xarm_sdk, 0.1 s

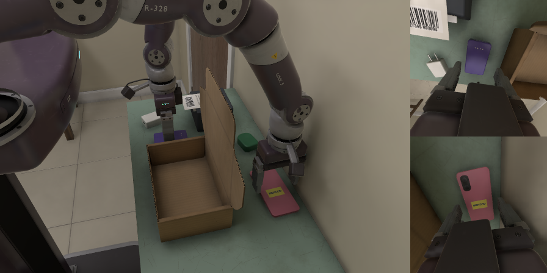R 541 -112 40, 1 0 -100, 100 5 1, 84. L 316 122 66, 0 0 -100, -3 -100 0, 78. Base. Camera 275 -558 596, 16 75 -64, 98 -22 -1
right.set_servo_cartesian([541.2, -111.8, 39.6, 179.6, -0.2, 93.0])
right.set_gripper_position(760)
left.set_servo_cartesian([315.6, 122.4, 65.5, 179.9, 0.1, -1.5])
left.set_gripper_position(705)
base.move(0.0, 0.0, 0.0)

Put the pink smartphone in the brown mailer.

right.set_servo_cartesian([541.3, -111.5, 33.6, 179.8, 0.3, 93.5])
base.move(0.2, -0.1, 0.0)
